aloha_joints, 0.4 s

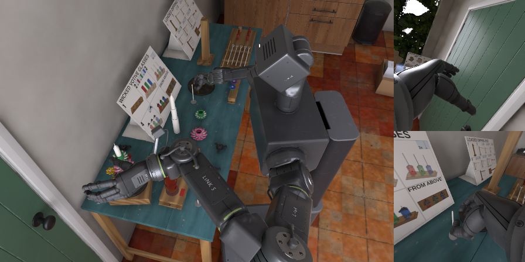R joints -46 45 29 100 10 -35 112, 325 -603 915, 60 7 -80, 12 -99 0, 12, tips 14 22 91, 14 57 92, 5 37 63, -9 34 56, -17 33 50. L joints -29 124 53 130 38 -77 165, 540 233 1450, 91 -33 -26, -39 -90 -21, 81, tips 13 10 103, 18 -89 104, 3 -89 105, -11 -90 102, -24 -88 86. Torso joints 856. Base. Camera 301 610 2066, 1 -62 -78, -100 4 -5
[-0.503, 2.163, 0.919, 2.261, 0.657, -1.337, 2.885, 1.00, 0.013, 0.010, 0.103, 0.018, -0.089, 0.104, 0.003, -0.089, 0.105, -0.011, -0.090, 0.102, -0.024, -0.088, 0.086, -0.808, 0.782, 0.502, 1.749, 0.166, -0.609, 1.963, 0.15, 0.014, 0.022, 0.091, 0.014, 0.057, 0.092, 0.005, 0.037, 0.063, -0.009, 0.034, 0.056, -0.017, 0.033, 0.050, 0.856, 0.000, 0.000, 0.000]

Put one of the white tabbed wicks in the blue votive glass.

[-0.502, 2.163, 0.919, 2.261, 0.657, -1.337, 2.885, 1.00, 0.013, 0.010, 0.103, 0.018, -0.089, 0.104, 0.003, -0.089, 0.105, -0.011, -0.090, 0.102, -0.024, -0.088, 0.086, -0.749, 0.801, 0.457, 1.716, 0.160, -0.621, 1.955, 0.16, 0.014, 0.021, 0.091, 0.014, 0.057, 0.091, 0.005, 0.037, 0.063, -0.009, 0.034, 0.056, -0.017, 0.033, 0.050, 0.856, 0.000, 0.000, 0.000]
